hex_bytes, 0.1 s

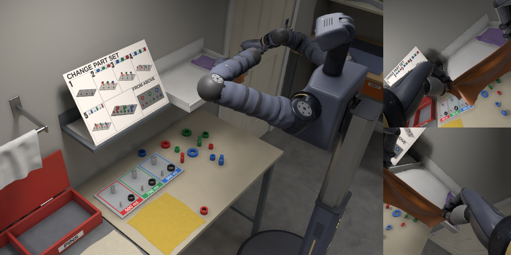R 276 894 1646, -19 97 14, -81 -24 53, 0, tips 15 41 124, 21 51 126, 3 48 126, -12 47 122, -28 49 109. L 157 894 1489, -20 97 14, 73 24 -64, 0, tips 14 -43 124, 22 -53 126, 2 -51 126, -13 -47 122, -28 -49 109. Base. Camera 1431, 3 62 79, 100 -4 0

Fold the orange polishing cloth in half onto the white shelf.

800800800800800800FFF800800800800800800800800800800800800800800800800800800800800800FED800800800800800800800800800800800800800800800800800800
